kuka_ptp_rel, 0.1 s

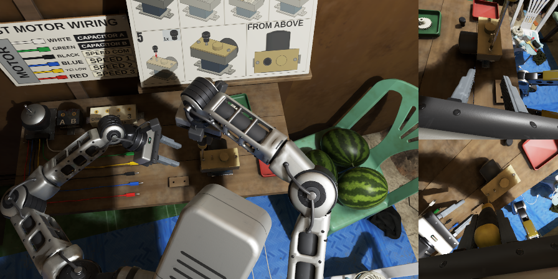R joints 121 -1 -103 65 -57 92 71, 454 52 1016, 1 -1 -100, -14 -99 0, 29. L joints 55 56 -50 108 -75 68 -41, 441 131 887, 9 -73 -68, -99 -13 0, 46. Torso joints 300. Base. Camera 77 -43 1860, 40 8 -91, 20 -98 0

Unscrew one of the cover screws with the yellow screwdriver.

R: PTP_REL {A1 0.84, A2 -0.51, A3 -1.55, A4 -0.32, A5 1.57, A6 -0.68, A7 12.13}
R: GRIP(18.8)
